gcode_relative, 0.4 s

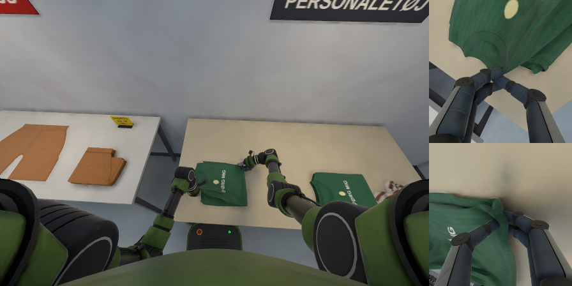R 517 -193 831, 2 33 -94, -4 -94 -33, 0, tips 0 -8 142, 12 9 145, -12 9 145. L 363 111 897, 30 -1 -95, -89 -36 -28, 0, tips 0 1 140, 12 -5 145, -12 -1 143. Base. Head 0 57. Camera 103 0 1809, 54 0 -84, 0 -100 0

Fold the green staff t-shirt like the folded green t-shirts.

T2 G91 G1 X-9.2 Y8.3 Z-31.9 A-0.3 B1.6 C0.7 S0.0
T2 M100 (thumb) 0.0 -1.3 0.0
T2 M100 (middle) 0.0 1.2 0.0
